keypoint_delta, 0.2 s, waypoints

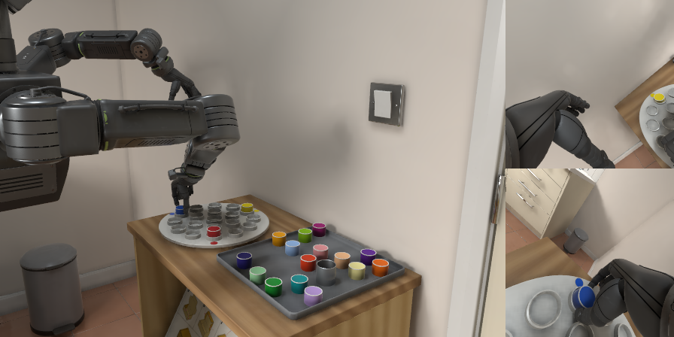R -206 446 1189, 0 100 0, -58 0 81, 22, tips 12 16 104, 12 62 105, 5 38 53, -8 35 47, -18 34 43. L -201 178 1300, 0 100 0, -82 0 -58, 81, tips 13 10 103, 18 -89 104, 3 -90 105, -11 -90 102, -24 -88 86. Base. Camera 481, 0 27 96, 100 1 0

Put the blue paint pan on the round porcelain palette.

R513478492503499494497499504t500497500i500505500m500500504r500500503l500499503 L500500499500499500500499500 B501501500
